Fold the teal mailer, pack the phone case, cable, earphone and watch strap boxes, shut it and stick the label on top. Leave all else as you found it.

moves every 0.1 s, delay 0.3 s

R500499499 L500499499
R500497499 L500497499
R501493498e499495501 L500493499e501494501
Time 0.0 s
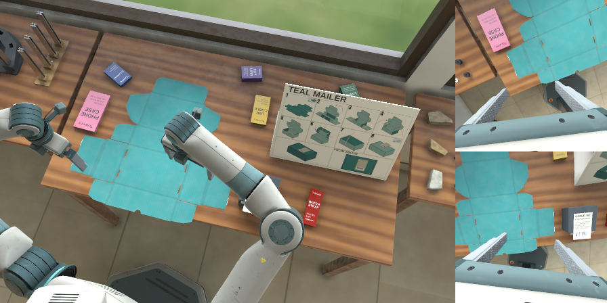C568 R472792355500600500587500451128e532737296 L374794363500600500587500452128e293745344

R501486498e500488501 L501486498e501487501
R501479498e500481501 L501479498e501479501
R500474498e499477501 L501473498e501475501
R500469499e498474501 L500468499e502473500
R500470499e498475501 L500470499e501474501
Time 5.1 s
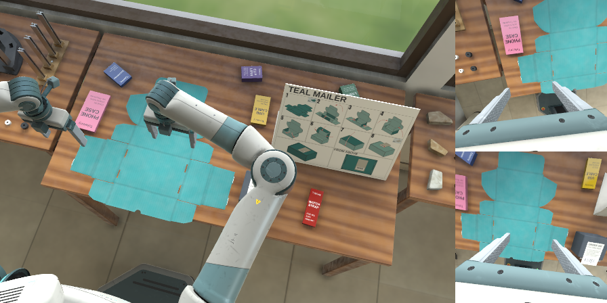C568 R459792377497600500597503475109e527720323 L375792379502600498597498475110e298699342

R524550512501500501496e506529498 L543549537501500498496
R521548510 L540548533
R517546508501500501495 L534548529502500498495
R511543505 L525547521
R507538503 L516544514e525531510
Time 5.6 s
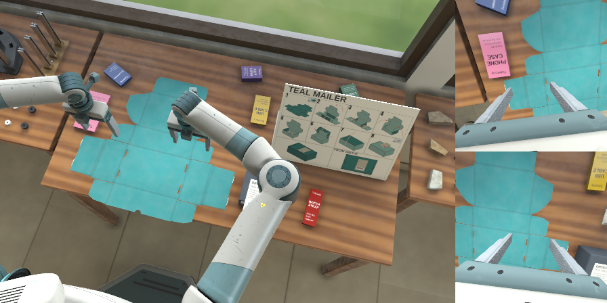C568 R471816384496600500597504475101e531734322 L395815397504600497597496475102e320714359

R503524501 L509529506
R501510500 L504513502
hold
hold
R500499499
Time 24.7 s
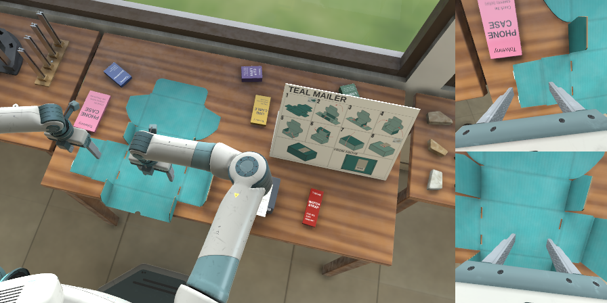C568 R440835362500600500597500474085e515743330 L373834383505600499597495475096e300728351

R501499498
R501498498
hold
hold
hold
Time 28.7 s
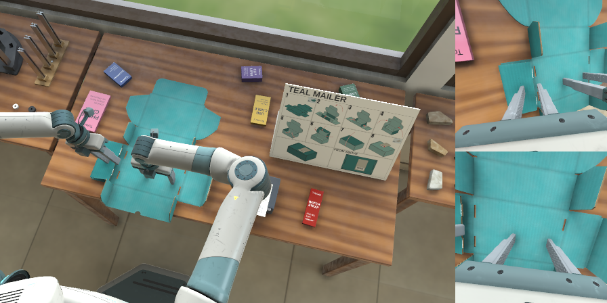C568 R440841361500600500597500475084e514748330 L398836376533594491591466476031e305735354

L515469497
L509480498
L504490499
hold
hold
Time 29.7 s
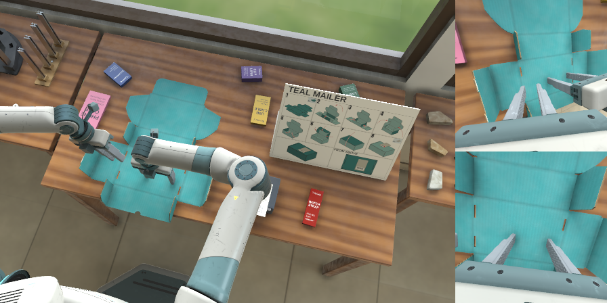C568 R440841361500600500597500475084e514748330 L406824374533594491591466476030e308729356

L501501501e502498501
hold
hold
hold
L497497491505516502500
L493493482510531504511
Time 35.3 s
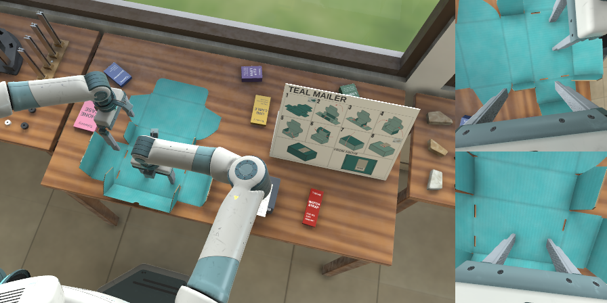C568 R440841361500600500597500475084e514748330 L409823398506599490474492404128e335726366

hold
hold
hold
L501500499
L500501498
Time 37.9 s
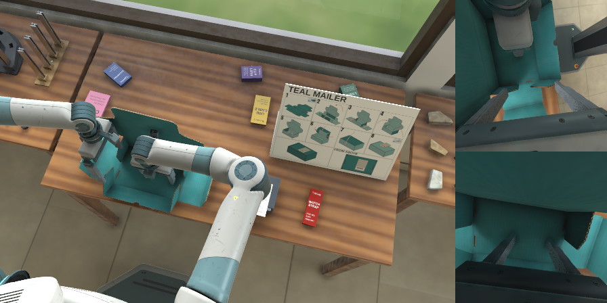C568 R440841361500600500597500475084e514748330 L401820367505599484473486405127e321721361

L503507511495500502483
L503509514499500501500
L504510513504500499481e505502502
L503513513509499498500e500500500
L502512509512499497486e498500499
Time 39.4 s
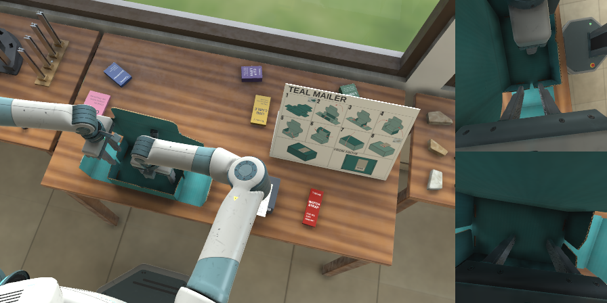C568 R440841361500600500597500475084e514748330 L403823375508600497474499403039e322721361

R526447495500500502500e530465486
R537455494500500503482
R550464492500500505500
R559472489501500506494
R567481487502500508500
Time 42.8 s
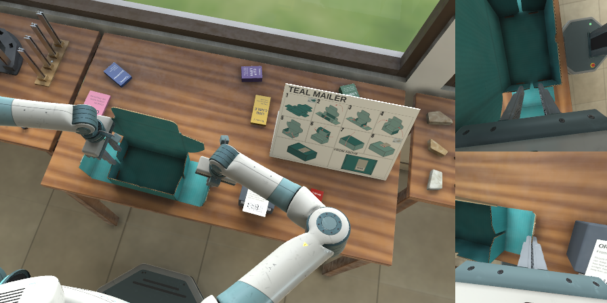C568 R485829353481598505595519474002e559744296 L404823375508600497474499403039e322720361

R467472509493499472500
R469480508494499477500
R477488506496500484500
R495499501500500497500
R511508497503500509500
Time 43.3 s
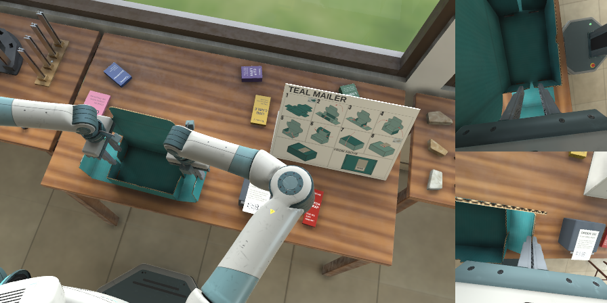C568 R476816356520598494594479474002e534729320 L404823375508600497474499403039e322721361

R522517494505500517500
R525521493506500519500
R520520494505500516500
R513515496503500511500
R507508498501500505500
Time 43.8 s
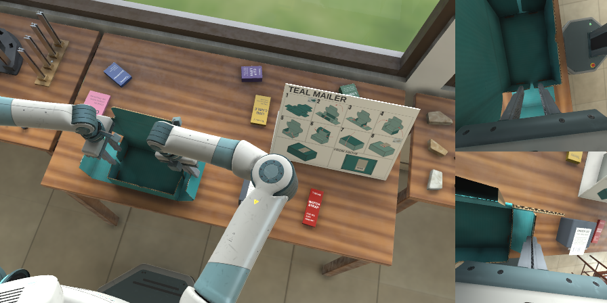C568 R475816356523597493594476475002e531729322 L403823375508600497474499404039e322721361

hold
R501501500500500500500
hold
hold
hold
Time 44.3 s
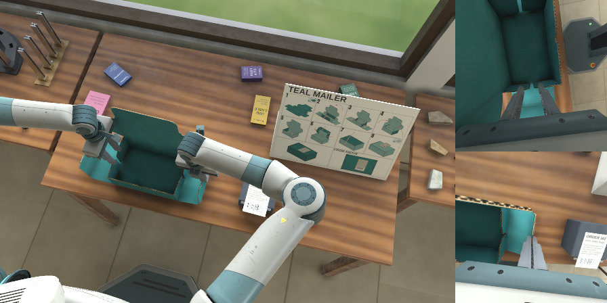C568 R480822354506600498596493474002e546735311 L403823375508600497474499403039e322721361

hold
R500499500500500499540
R500499500500500499540
R500500499500500500540
R500500499500500500540
R500500499500500500540
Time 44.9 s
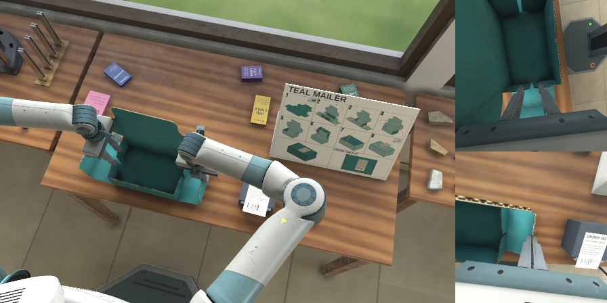C568 R481823354506600498596494474013e546735311 L404823375508600497474499403039e322721361

R500500500500500500523
hold
hold
R494498501501500504500
R486495503503500512500
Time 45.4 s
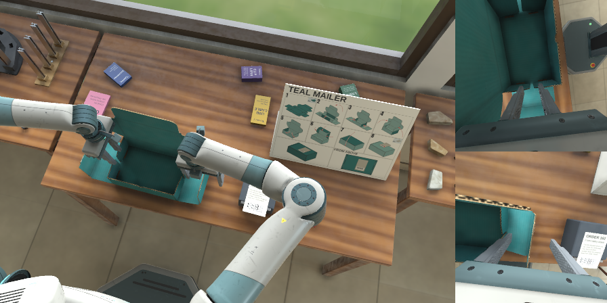C568 R481822354506600498596493474104e546735311 L404823375508600497474499403039e322721361

R479496505505500519515e520511481
R477502506506500522500e522518478
R480513505505500519509e516524482
R486525503504500515500e511528486
R491530503503500509500e506525491
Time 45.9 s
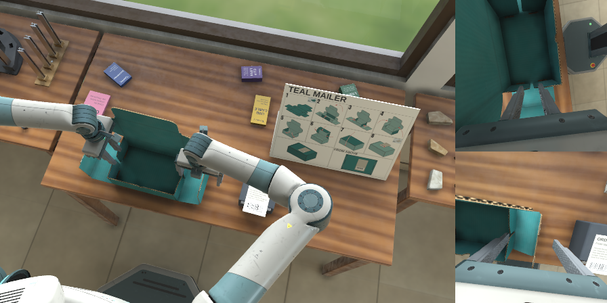C568 R476822356491600502596510474119e549737308 L404823375508600497474499403039e322721361

R493531502
R491522503
R487514503
R485500504500500501500
R484487503500500502500
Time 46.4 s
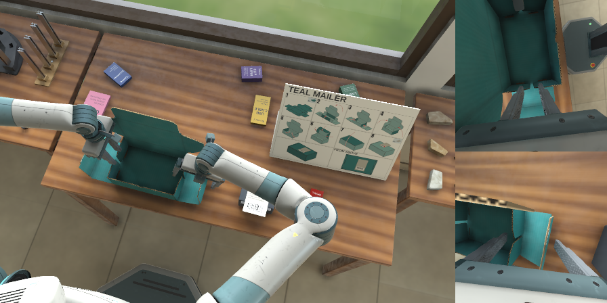C568 R470833357473596507593527475128e554747302 L404823375508600497474499403039e322721361

R485474504502500507500
R486464503505500516500
R485462504506500522495
R483466504506500523500
R481475505505500518491
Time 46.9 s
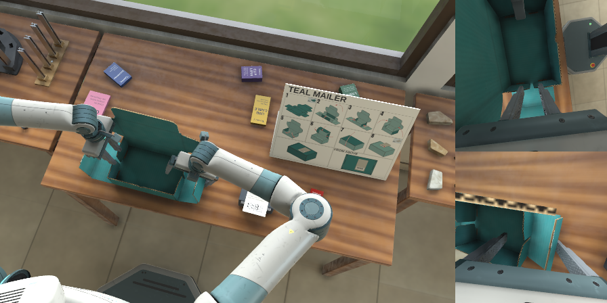C568 R464829359469595508591533475128e551749305 L404823375508600497474499403039e322721361

R481485506504500513500
R485494505502500508489
R491504502501500505500e500507498
R499510500500500501478
R505513498499500496500
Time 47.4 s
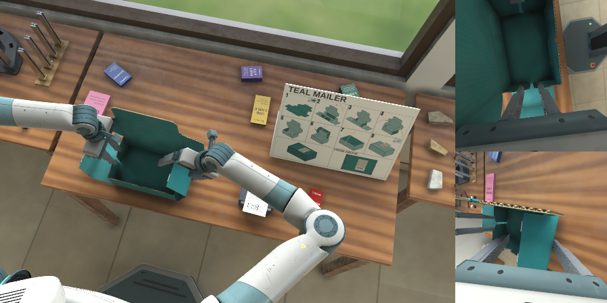C568 R457817361445582515579557479116e558753296 L404823375508600497474499403039e322721361

R506515497499501488490
R503520498499503478490
R500523499502505472490
R498524500507506469490
R499523500513506471460
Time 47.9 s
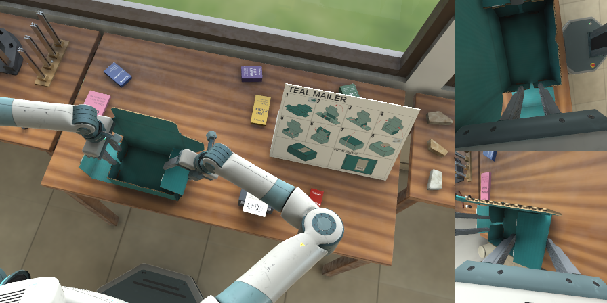C568 R458821360450585515582552478082e557752297 L404823375508600497474499403040e322720361

R500523499518506475460
R502525497520506482500
R504523496519504487500e483525510
R508518495514503491490e491520504
R511515493507501493460e496512501
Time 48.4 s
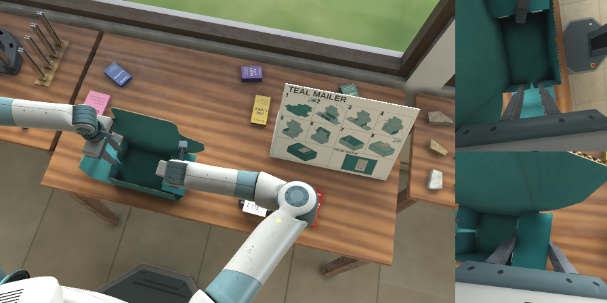C568 R457829361491593535595518475078e543747312 L404823375509600497474499403039e322720361

R513514492501500492490e494503504
R513513492497500488490
R511513494495500486490
R509514495495499486500
R509515495496499488500
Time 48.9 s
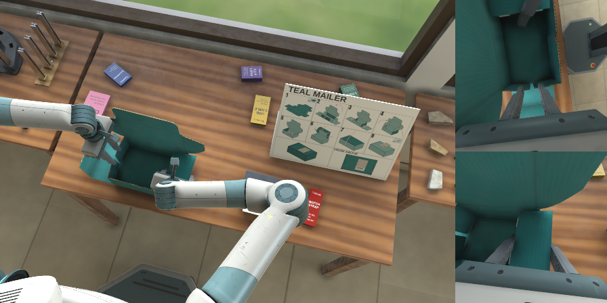C568 R458832361500586551595515474078e539753315 L403822375509600497474499403041e322721361

hold
hold
hold
hold
hold
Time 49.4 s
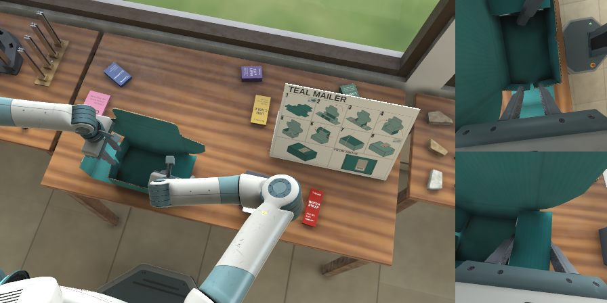C568 R459832361507587548596507473079e535751318 L403823375508600497474499403040e322721361

hold
hold
hold
hold
hold
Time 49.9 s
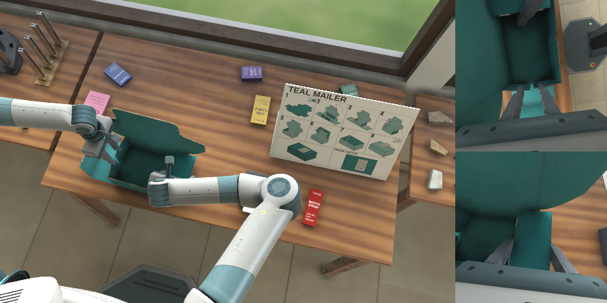C568 R459832361508587548596506473079e535751318 L403823375508600497474499403040e322721361

hold
R501505495498499496522
R495494496496499500528
R486479501491497514500
R483467503485495530500
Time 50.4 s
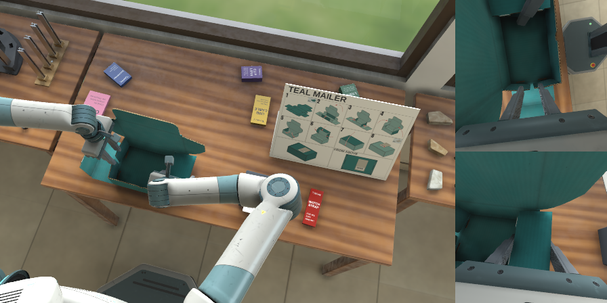C568 R459832361508587548596506473081e534751319 L403823375508600497474499403040e322721361

R486466503483493540500
R490466504484491544497e553513447
R495472504489490541500e543526449
R499478503494491536500
R502487502499495524500
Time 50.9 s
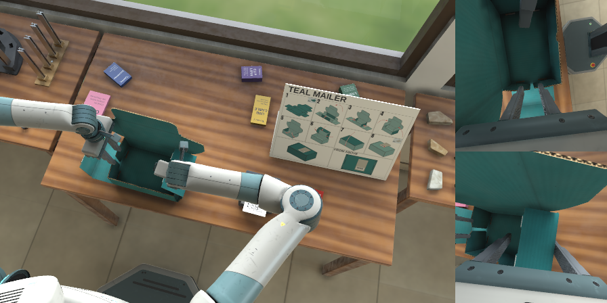C568 R453823360474592529591534475107e546748310 L403823375508600497474499403040e322721361

R501494502
hold
hold
R499500500500500500500
R500500500
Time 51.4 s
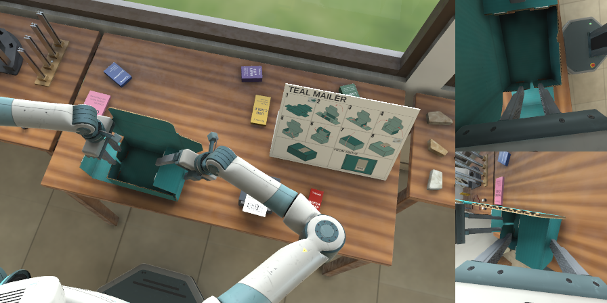C568 R453816361437576518573565479104e559757293 L403823375508600497474499403039e322720361

R502503499500500501500
R504507497500500502490
R506511497500501501500
R507512497500500499475
R507513497498500494500
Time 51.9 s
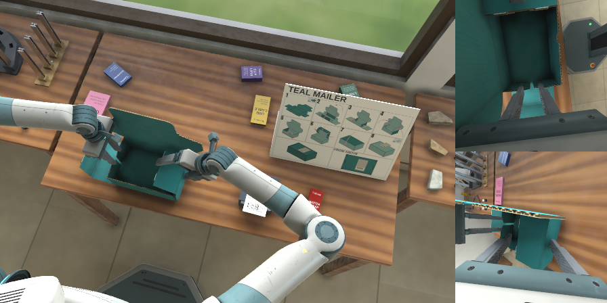C568 R454816361437575518572566479104e559758293 L404823375508600497474499403039e322720361

R506514497497500488480
R504515498497502479500
R503516498498503470485
R503517499503506466500
R502518500508507466490
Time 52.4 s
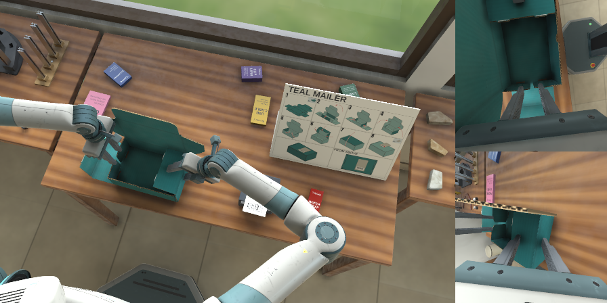C568 R457822359444581517578559478058e559758292 L404823375508600497474499403040e322721361

R501519500515507471490
R500520501519506477500e467507528
R502517500521505484500
R504512499519504490494
R507508497513502494500
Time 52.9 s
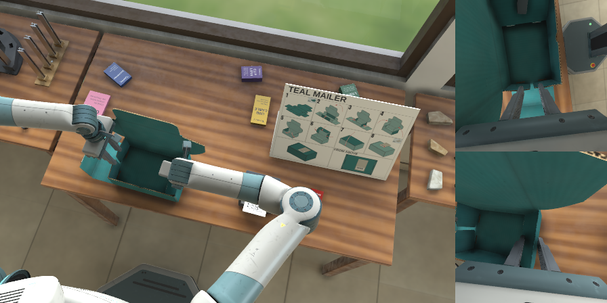C568 R458830359489595530594520473034e546751310 L404823375509600497474499403040e322721361

R508507497505501496490
R508505497499500493481
R506504498496500490490
R503503499496500490492
R502504499497501492493
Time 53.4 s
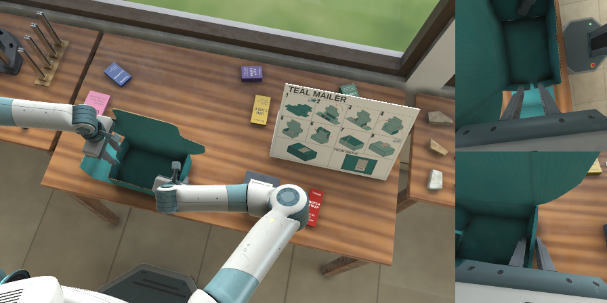C568 R460834359503586550595513473018e540757313 L404823375509600497474499403040e322720361

R502503499498501495493
R501503499499500498494
R501503499499500499495e499498502
R501503499499500500495
R501503499499500500495
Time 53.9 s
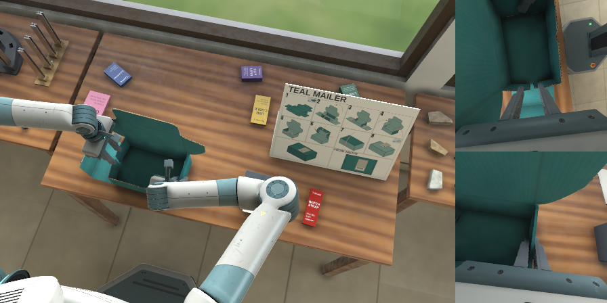C568 R461835359513587547596501472011e534755318 L403823375509600497474499403040e322720361

R501503500499500500495
hold
hold
hold
hold
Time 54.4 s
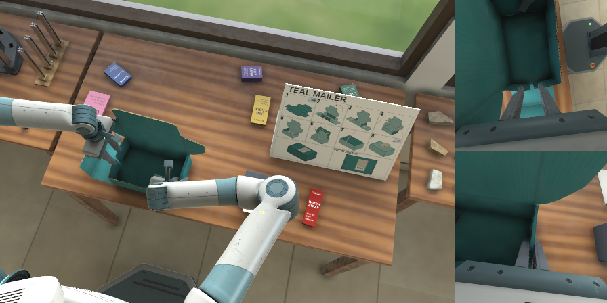C568 R461835358514587547596500472009e533755319 L403823375508600497474499403040e322721361

hold
R500502500 L501493494499497501500
L503477488498492500500
L510467481497485500500
L515466478497477500495e506477498
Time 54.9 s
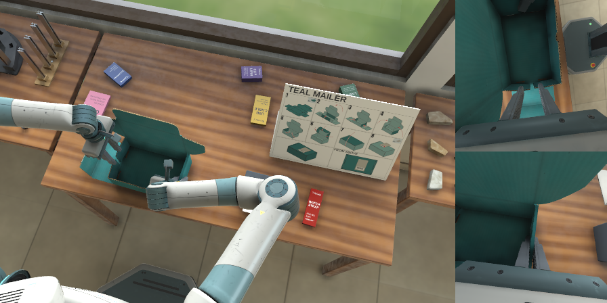C568 R461835358514587547596500472009e533755319 L403823375508600497474499403040e322721361

L522475475495469500500e517482502
L528483474494464500492e521485504
R500502498 L534489477493461500500e527490506
L539493481494460499493e532493507
L545497489494459499500e537495508
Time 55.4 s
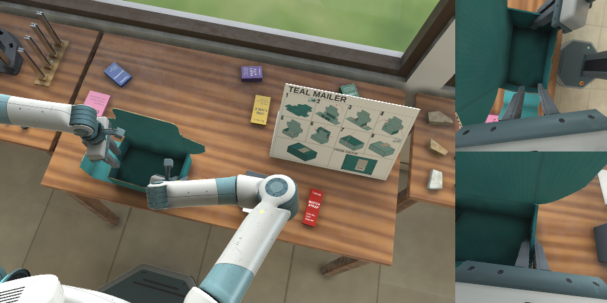C568 R461835359514587547596500472009e533755319 L410811367510599495507494400029e324713360

L550500495494459499493
L556503502493460499500
L560506507494460499495
L561510511494463499500e556508506
L560513511495467499491
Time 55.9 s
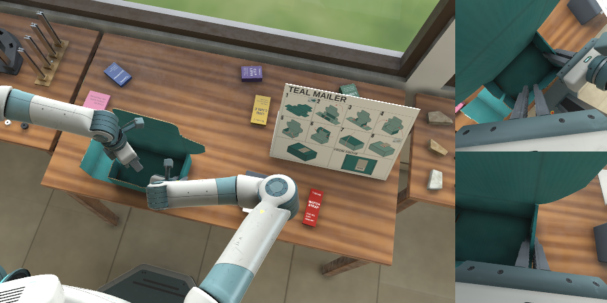C568 R461835359514588546596500472009e533755319 L429809361515599493565485426015e339709363

L553517507497475499500
L544519501498483499500
L527513499
hold
R500502499500500500500
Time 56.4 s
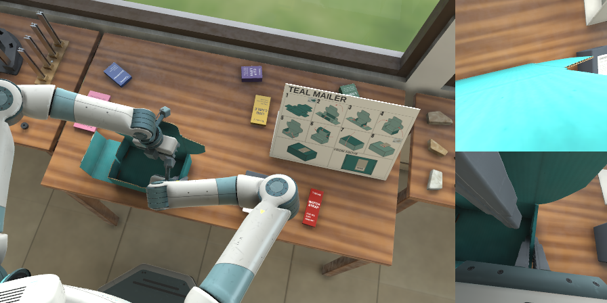C568 R461835359514588546596500472009e533755319 L454814365518598493592480466000e364712366

L499500500
hold
R500499499
hold
hold
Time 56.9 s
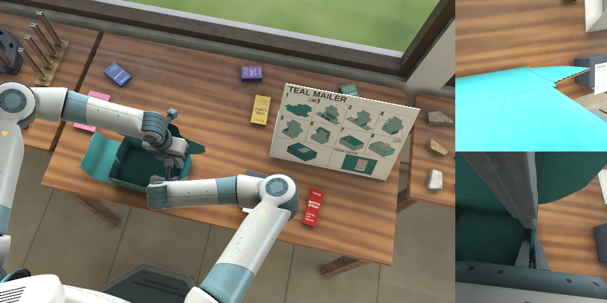C568 R461835359514588546596500472009e533755319 L461817365520598494594479473000e370715366

hold
R499499499500500500507 L499503498501499500500
L499508498501499499500
L499511499
L499511500
L499510499
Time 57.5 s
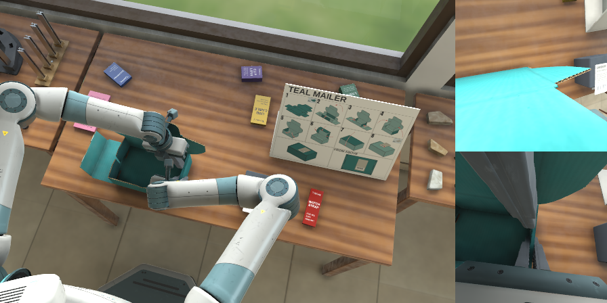C568 R461835359514588546596500472009e533755319 L461818365520598494594479473000e370715366

L499511499
L499514499
L499516499
L499517499
L498519499
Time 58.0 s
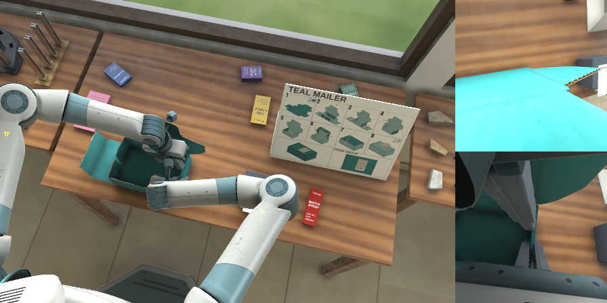C568 R461835359514588546596500472009e533755319 L461821365521598495594478473000e370718366

hold
hold
hold
R500500500
hold
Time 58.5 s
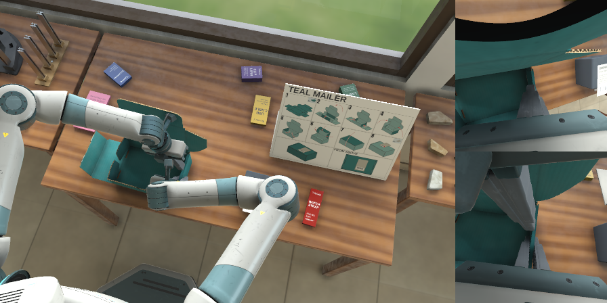C568 R461835359514587546596500472009e533755319 L461821365523597494594477473000e369719367

L498518499501500503500
hold
hold
hold
hold
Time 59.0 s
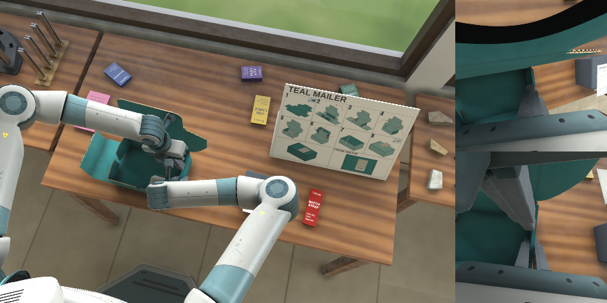C568 R461835359514587547596500472009e534755319 L461821365523597494594477473000e369719367

hold
R500500500500500500510 L498519499
R500500500500500500505 L498520499
hold
R501500501
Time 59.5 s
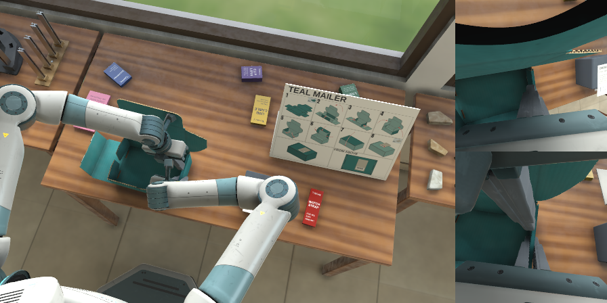C568 R461835359514587546596500472009e533755319 L461821365522597494594477473000e369719367

hold
hold
hold
hold
hold
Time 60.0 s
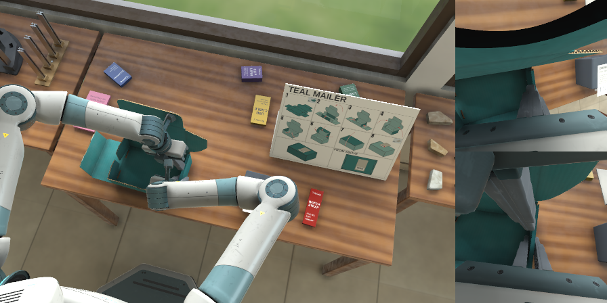C568 R461835359514587547596500472014e533755319 L461821365523597494594477473000e369719367

hold
R501500500
hold
hold
R501500500
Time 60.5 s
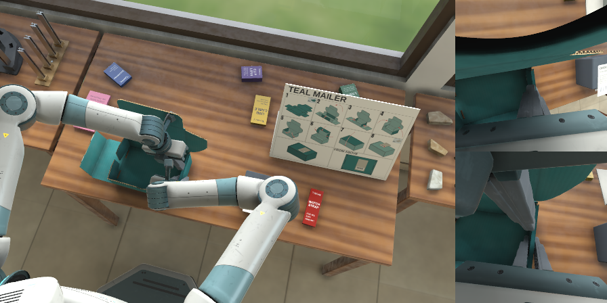C568 R461835359514587547596500472014e533755319 L461822365523597494594477473000e369719367

hold
hold
hold
hold
L497515499
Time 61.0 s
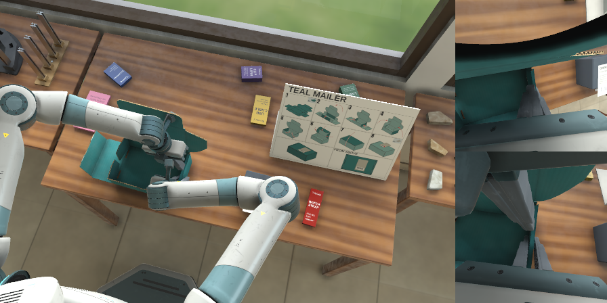C568 R461835359514587547596500472014e534755318 L461822365522597494594477473000e369719367

L492500499
R500500501500500500494 L485482499
L474470499
R499499498500500500490 L465463498501500501510e466473496
L453470498500500500507e455476495
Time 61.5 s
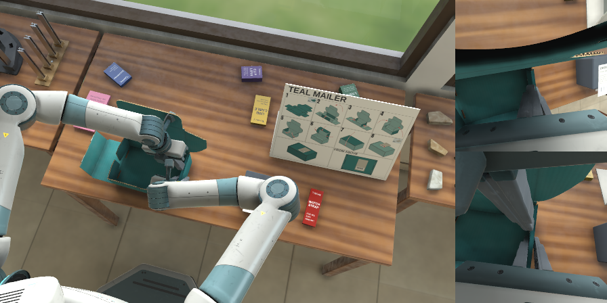C568 R462835359514588546596500472015e534755318 L460821365522597494594477473000e369719367

R499499498 L444480500500500500506
L436489505
L432494509
L429497513e433504487
L429498515500500500507e435504483
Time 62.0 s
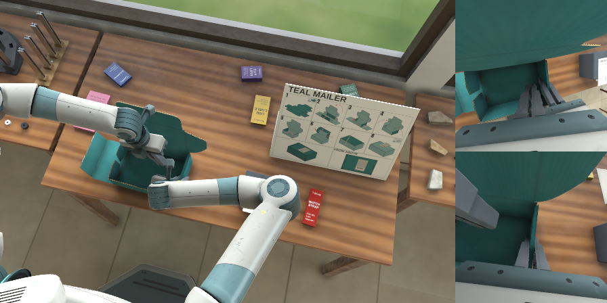C568 R462835359513588546596500472009e534755318 L443809365521598495594478473005e351708365

L430499518
L430500519499500501507
L431500520
L433500520500500501513e449512475
L440505517e458510477
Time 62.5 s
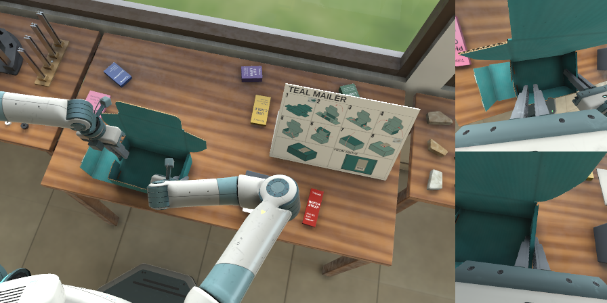C568 R462835359513588546596500472009e534755318 L411807372522597495594478473014e320709358

L450510514500500501523
L467520510
L482525505e491526499
L493520502
hold
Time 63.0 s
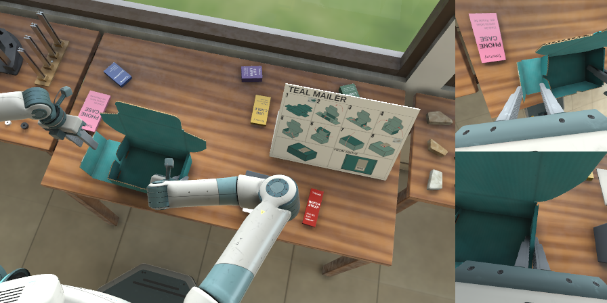C568 R461835359514588546596500472009e534755318 L382809380522597495594478473057e296715346

L500501499501500500500
hold
hold
hold
hold
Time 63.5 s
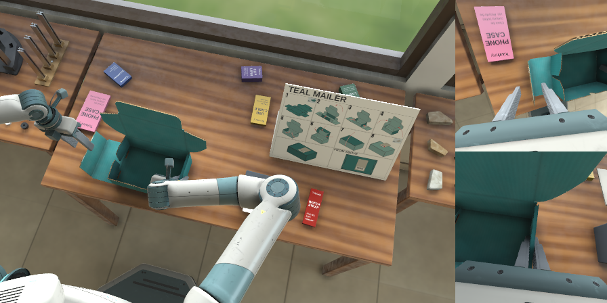C568 R461835359513588546596500472009e534755318 L377816382521598494594478473057e293722346

hold
R501499498 L502498498
hold
hold
R500499498
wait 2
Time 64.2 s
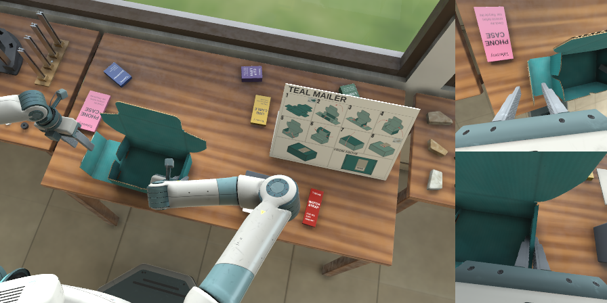C568 R462835359513588546596500472009e534755318 L378816382521598495594478473057e293721346

L504513498
L507526498499500500496
L509534497
L508532498500500500479
L506523498
L503513498501500500475
